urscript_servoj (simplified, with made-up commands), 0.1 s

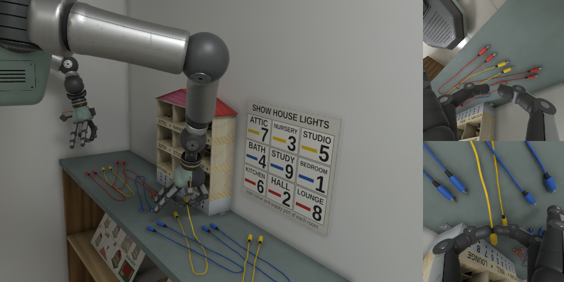R joints 82 32 -119 97 -42 -7 -8, 495 -104 56, 6 25 -97, -93 36 3, 3, tips 0 -13 128, 23 91 139, 0 8 131, -23 91 138. L joints 99 101 -124 116 -54 -5 -29, 349 471 132, 20 -17 -97, 65 76 0, 12, tips 0 16 129, 23 -103 129, 0 -14 130, -23 -103 129. Torso joints 874. Base. Camera -3 -1067 542, 50 83 -25, 86 -51 4
right: servoj([1.4281, 0.5658, -2.0798, 1.6925, -0.7412, -0.1235, -0.1372])
right: rq_move(248)
right: set_thumb([0.000, -0.013, 0.128])
right: set_index([0.023, 0.091, 0.139])
right: set_middle([0.000, 0.008, 0.131])
right: set_ring([-0.023, 0.091, 0.138])
left: servoj([1.7221, 1.7601, -2.1693, 2.0274, -0.9389, -0.0953, -0.5073])
left: rq_move(232)
left: set_thumb([0.000, 0.016, 0.129])
left: set_index([0.023, -0.103, 0.129])
left: set_middle([0.000, -0.014, 0.130])
left: set_ring([-0.023, -0.103, 0.129])
set_torso([0.874])
set_base([0.000, 0.000, 0.0000])

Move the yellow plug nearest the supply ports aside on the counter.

right: servoj([1.4036, 0.6412, -2.0488, 1.7998, -0.7595, -0.2667, 0.1338])
right: rq_move(255)
right: set_thumb([0.000, -0.011, 0.127])
right: set_index([0.023, 0.091, 0.138])
right: set_middle([0.000, 0.005, 0.129])
right: set_ring([-0.023, 0.090, 0.138])
left: servoj([1.7230, 1.7603, -2.1675, 2.0270, -0.9417, -0.0942, -0.5068])
left: rq_move(231)
left: set_index([0.023, -0.102, 0.129])
left: set_ring([-0.023, -0.102, 0.129])
set_torso([0.873])
set_base([0.000, 0.000, -0.0002])
